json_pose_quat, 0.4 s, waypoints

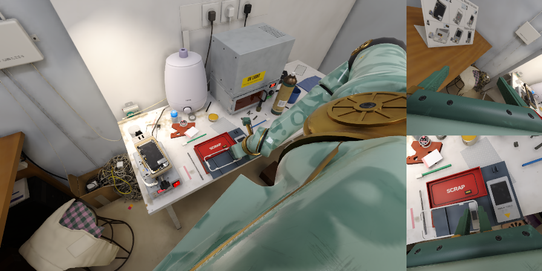R 284 -437 62, 46 -17 -87, -35 -94 0, 18. L 238 457 247, 91 -6 -41, 10 -93 36, 110. Base. Head -46 51. Camera 105 -55 656, 43 -45 -78, -72 -69 0
{"right": {"position": [0.284, -0.437, 0.062], "rotation": [0.046, 0.952, -0.171, 0.251], "gripper": 0.018}, "left": {"position": [0.238, 0.457, 0.247], "rotation": [0.126, 0.827, 0.141, 0.530], "gripper": 0.110}, "base": [0.000, 0.000, 0.000], "head": [-0.807, 0.896]}

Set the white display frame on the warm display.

{"right": {"position": [0.345, -0.322, 0.142], "rotation": [0.095, 0.900, -0.352, 0.241], "gripper": 0.000}, "left": {"position": [0.239, 0.457, 0.247]}, "head": [-0.806, 0.896]}
